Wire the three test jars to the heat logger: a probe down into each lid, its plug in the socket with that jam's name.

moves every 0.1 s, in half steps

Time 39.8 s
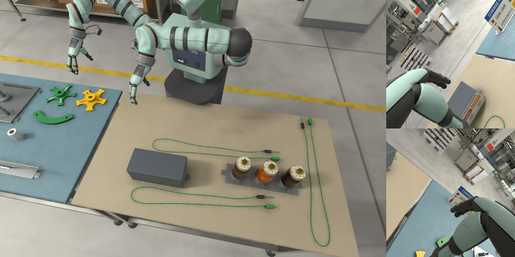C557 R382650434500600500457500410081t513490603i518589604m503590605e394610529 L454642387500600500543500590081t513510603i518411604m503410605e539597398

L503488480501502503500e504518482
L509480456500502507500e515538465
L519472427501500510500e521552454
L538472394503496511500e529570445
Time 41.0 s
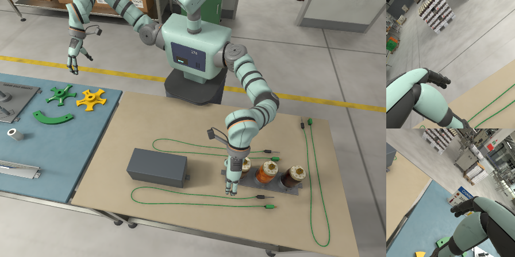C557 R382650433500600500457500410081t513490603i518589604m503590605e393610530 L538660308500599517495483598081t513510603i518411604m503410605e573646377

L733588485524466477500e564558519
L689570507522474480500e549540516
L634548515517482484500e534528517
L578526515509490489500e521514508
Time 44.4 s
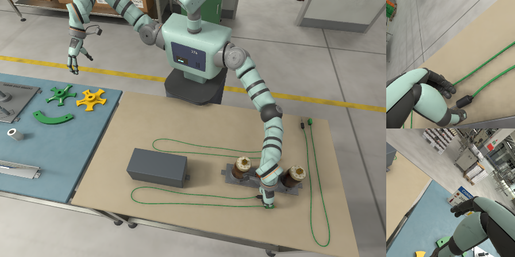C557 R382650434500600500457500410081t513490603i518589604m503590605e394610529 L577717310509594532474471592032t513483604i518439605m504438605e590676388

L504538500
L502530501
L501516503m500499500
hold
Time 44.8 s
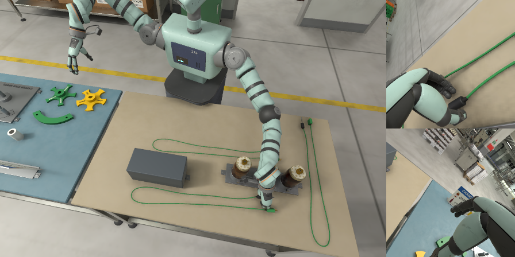C557 R382650434500600500457500410081t513490603i518589604m503590605e394610529 L578724310509594532474471592032t513483604i518439605m504439605e590679389

hold
hold
L501500503t500497500i500502500m500504500
Lt500495500i500504500m500505500
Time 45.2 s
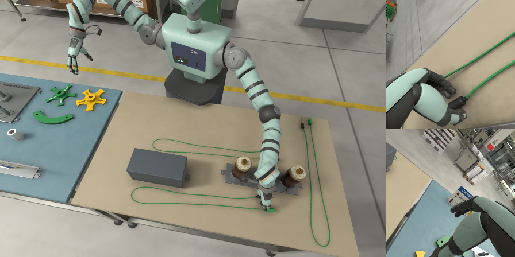C557 R382650434500600500457500410081t513490603i518589604m503590605e394610529 L578724310509594532474472592032t513483604i518439605m504439605e590679389

Lm500505500
Lt500496500i500504500m500505500
Lt500496500i500504500m500505500
Lt500496500m500505500
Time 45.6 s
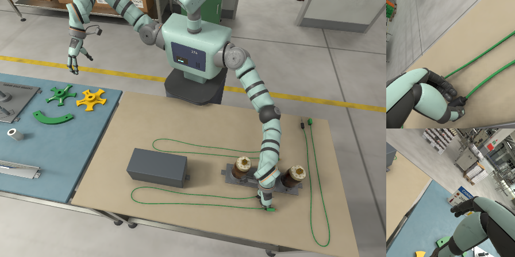C557 R382650434500600500457500410081t513490603i518589604m503590605e394610529 L578725310509594532474471592019t513477604i517445605m504446606e590679389

Lt500496500i500504501m500506500
Lt500496500m500506500
Lt500501500i500505500m500501500
Li500507500
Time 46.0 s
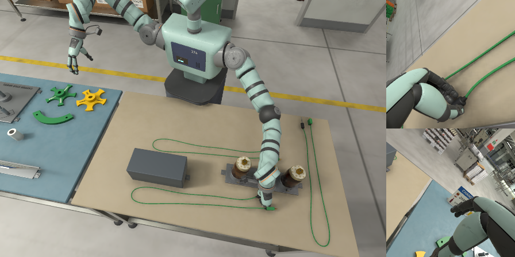C557 R382650434500600500457500410081t513490603i518589604m503590605e394610529 L578725310509594532474471592014t513476605i517449606m504449606e590679389

Li500507500m500499499
Li500506500
Lt500497500i500503499m500502500
Lt501490498i500505498m500504499
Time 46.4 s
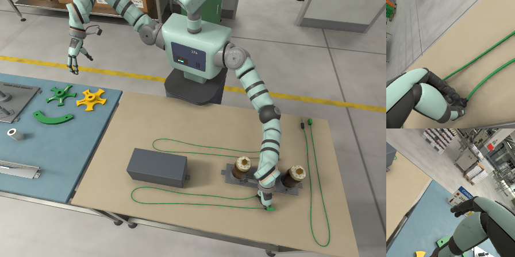C557 R382650434500600500457500410081t513490603i518589604m503590605e394610529 L578725310509594532474471592012t513477605i518454606m504450605e590679389

Lt501484495i500507496m500505498
Lt501484495i499509496m500504498
Lt501491497i499505497m500502499
Lt501495499i499504499
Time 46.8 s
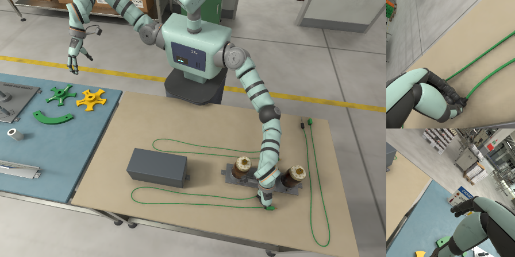C557 R382650434500600500457500410081t513490603i518589604m503590605e394610529 L578724310509594532474471592008t512473604i517454605m503451605e590679389

L502500501
Lm500501500
L501502503
hold
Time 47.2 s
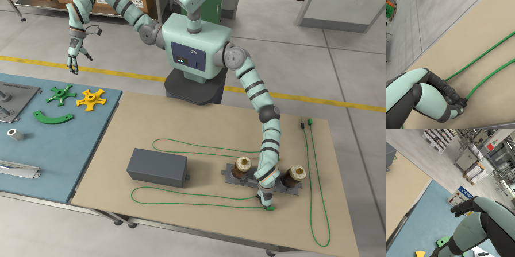C557 R382650434500600500457500410081t513490603i518589604m503590605e394610529 L578725310509594532474471592009t512474604i517455605m503452605e589679389

hold
hold
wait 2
L496500495500498500500
L490500486500496500500
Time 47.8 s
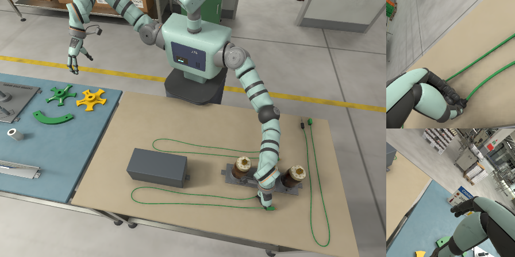C557 R382650434500600500457500410081t513490603i518589604m503590605e394610529 L578724309509594532473471592008t512474604i517455605m503452605e588679388

L487500483500494500500t503493498i500503498
L486500482500494500500i500502499
L487500483500494500500i500501499
L489500488498496499500t504495499
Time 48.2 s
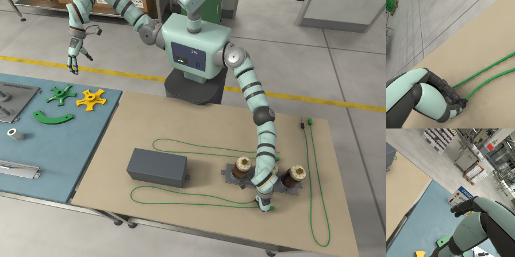C557 R382650434500600500457500410081t513490603i518589604m503590605e394610529 L574724305507594533469471590006t512473604i517455605m503452605e582677384

L494500494498498499500t502494499i500504499m500501499
hold
L499500502
Lm500501500
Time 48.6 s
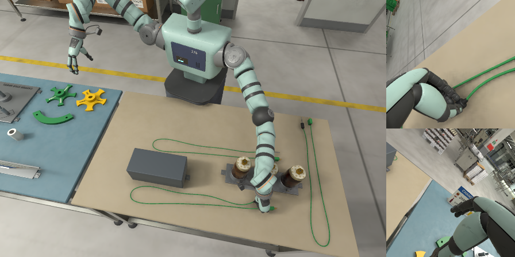C557 R382650434500600500457500410081t513490603i518589604m503590605e394610529 L574724304507594532468471590005t512472604i518456605m503453604e580677383

hold
Lt502495499i500503499m500500501
Lt501500500i500496500m500495501
Lt501506501i500488501m500489501
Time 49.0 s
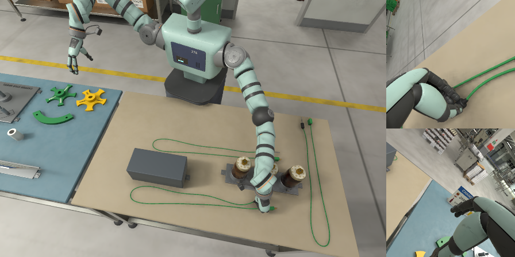C557 R382650434500600500457500410081t513490603i518589604m503590605e394610529 L574724304507594532468471590008t511473604i518454605m503451605e580677383

Lt501509500i500484500m500487500
Lt501509500
Lt501507500
Lt501503500i500496500
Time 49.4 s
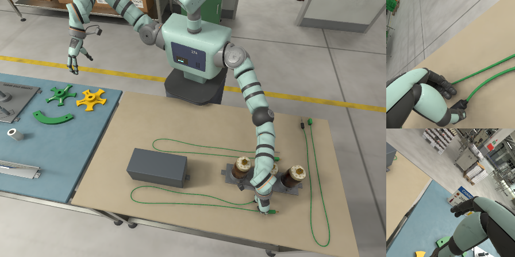C557 R382650434500600500457500410081t513490603i518589604m503590605e394610529 L574725304507594532468471590030t512483604i518442605m503440605e580677384

Lt501500500
Lt500499500i500497501
L501498503496498500500i500497501
L501500506490498496500
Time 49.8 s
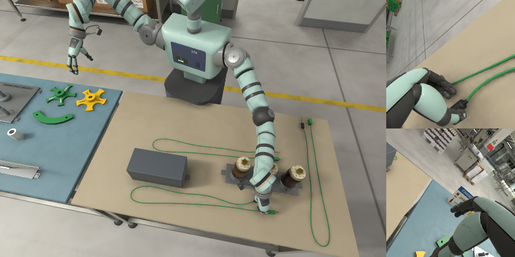C557 R382650434500600500457500410081t513490603i518589604m503590605e394610529 L574724304508595530467474591030t513482604i518441605m503439605e581677384

L502502508489498495500i500497500
L501504510486498496500i500496500
L501506510486498496500
L502506508489498495500
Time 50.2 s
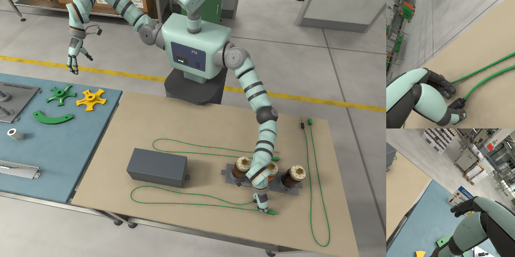C557 R382650434500600500457500410081t513490603i518589604m503590605e394610529 L573725305511597520466485593031t513482604i518438605m503439605e587680388

Li500498501
L502504504
Li500499501
hold
L503504502501500503500t500495500i500504500m500504500
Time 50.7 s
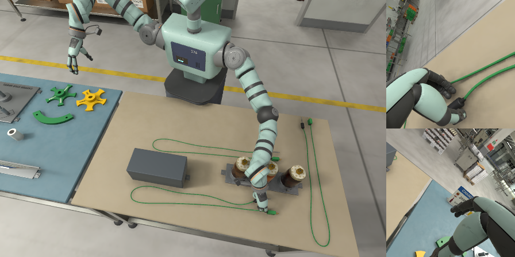C557 R382650434500600500457500410081t513490603i518589604m503590605e394610529 L573725305511598518465487593031t513482604i518438605m503439605e588681389

L506504506496498507500i500505500
L507504507495496508500t500495500i500506500m500504500
L506504506496498507500t500496500i500506500m500504500
L504504505498498503500t500496500i500506500m500504500
